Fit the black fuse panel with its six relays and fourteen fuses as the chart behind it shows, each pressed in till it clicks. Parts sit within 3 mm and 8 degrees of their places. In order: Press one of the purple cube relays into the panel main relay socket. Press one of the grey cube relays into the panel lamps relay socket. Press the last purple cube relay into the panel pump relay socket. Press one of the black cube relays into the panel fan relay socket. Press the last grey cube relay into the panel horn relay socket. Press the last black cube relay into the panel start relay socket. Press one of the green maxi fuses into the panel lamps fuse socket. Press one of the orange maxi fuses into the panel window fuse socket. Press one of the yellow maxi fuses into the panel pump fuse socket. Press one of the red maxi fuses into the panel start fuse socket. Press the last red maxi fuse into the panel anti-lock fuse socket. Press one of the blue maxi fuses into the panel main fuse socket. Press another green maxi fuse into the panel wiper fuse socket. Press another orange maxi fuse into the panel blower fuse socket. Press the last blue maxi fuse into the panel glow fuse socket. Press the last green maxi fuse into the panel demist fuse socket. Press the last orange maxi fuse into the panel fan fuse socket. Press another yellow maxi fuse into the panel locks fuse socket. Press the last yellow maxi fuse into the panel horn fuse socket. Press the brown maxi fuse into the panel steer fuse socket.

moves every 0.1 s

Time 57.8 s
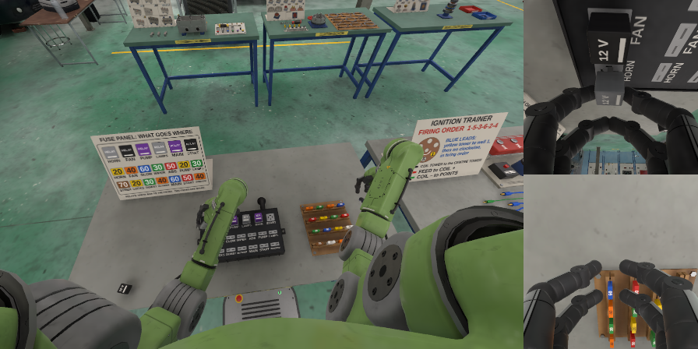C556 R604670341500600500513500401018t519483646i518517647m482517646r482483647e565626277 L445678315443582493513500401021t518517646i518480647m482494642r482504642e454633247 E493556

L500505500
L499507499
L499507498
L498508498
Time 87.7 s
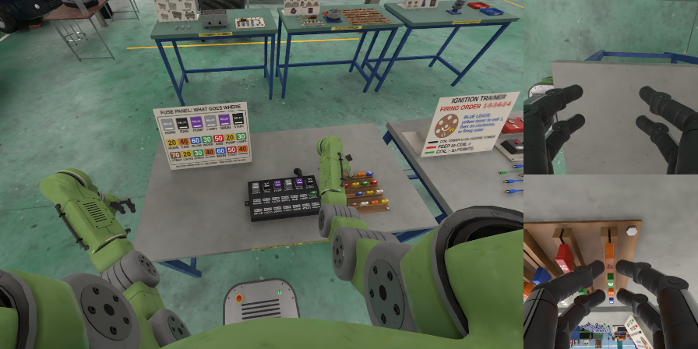C556 R602687378557582507488500599011t519486646i518513647m482514647r482486647e556631297 L375669313500600500487500599059t519538647i518462647m482463647r482538646e430616258 E493556

R500506499t500505500i500495500m500495500r500505500
Rt499500500i500499500m500495500r500505500
Rt500499500m500495500r500505500
Ri500500499m500495500r500505500
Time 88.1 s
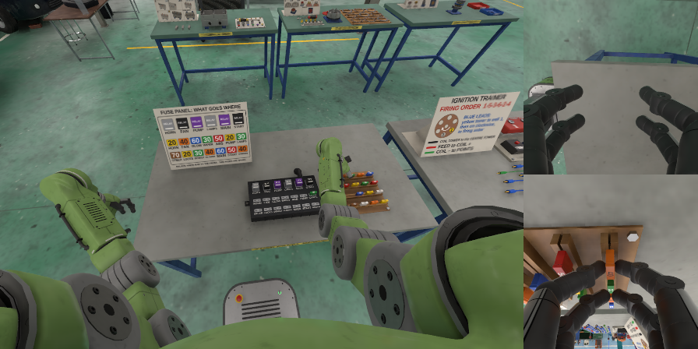C556 R602689378557582507488500599007t518488647i518511647m482508647r482492647e556631297 L375669313500600500487500599059t519538647i518462647m482463647r482538646e430616258 E493556

Rt500511496i500486494m500488494r500512494
Rt500520490i500472485m500476485r500524485
Rt500526485i500464477m500468476r500533476
Rm500469478r500531478
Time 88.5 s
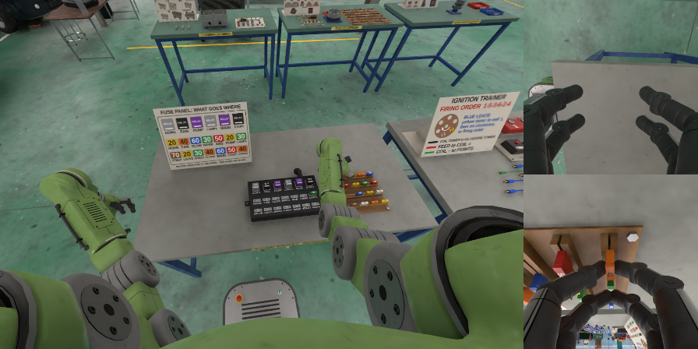C556 R602690378557582507488500599002t518491646i518509646m482505645r482495645e556631297 L375669313500600500487500599059t519538647i518462647m482463647r482538646e430616258 E493556

R500492499
R500484499t500524486
R499473498
R496466494
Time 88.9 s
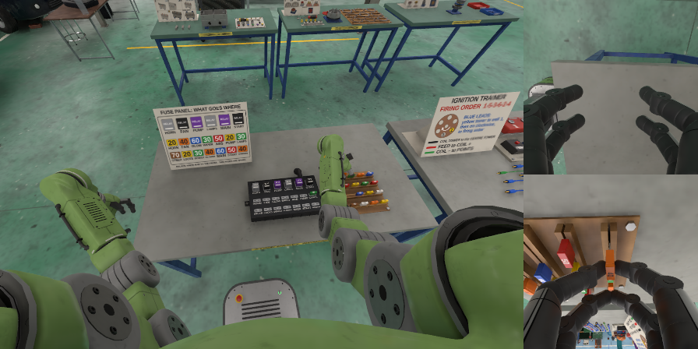C556 R601683378557582508487500599002t518491646i518509646m482505645r482495645e556631296 L375669312500600500487500599059t519538647i518462647m482463647r482538646e430616258 E493556

R486466485
R476474475
R469484468
R466493465
